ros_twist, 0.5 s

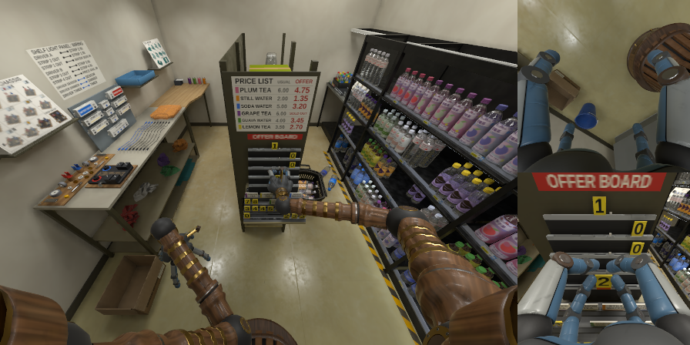R 845 -114 274, 96 -1 -27, -20 -71 -68, 33, tips 0 -24 175, 20 0 173, 5 28 176, -29 -5 177. L 445 354 98, 0 0 -100, 0 -100 0, 195, tips 0 110 179, 110 0 179, 0 -110 179, -110 0 179. Base. Head 0 43. Camera 119 -1 972, 73 0 -68, 0 -100 0

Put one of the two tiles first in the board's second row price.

right_twist: {linear: {x: 0.169, y: 0.014, z: 0.116}, angular: {x: 0.00, y: -0.03, z: 0.00}}
right_gripper: {position: 0.018}
right_thumb: {thumb_x: 0.000, thumb_y: 0.000, thumb_z: 0.000}
right_index: {index_x: 0.000, index_y: 0.000, index_z: 0.000}
right_middle: {middle_x: 0.000, middle_y: 0.000, middle_z: 0.000}
right_ring: {ring_x: 0.000, ring_y: 0.000, ring_z: 0.000}
left_twist: {linear: {x: 0.000, y: 0.000, z: 0.000}, angular: {x: 0.00, y: 0.00, z: 0.00}}
left_gripper: {position: 0.195}
left_thumb: {thumb_x: 0.000, thumb_y: 0.000, thumb_z: 0.000}
left_index: {index_x: 0.000, index_y: 0.000, index_z: 0.000}
left_middle: {middle_x: 0.000, middle_y: 0.000, middle_z: 0.000}
left_ring: {ring_x: 0.000, ring_y: 0.000, ring_z: 0.000}
cmd_vel: {linear: {x: 0.000, y: 0.000}, angular: {z: 0.000}}
head: {pan: 0.00, tilt: 0.00}
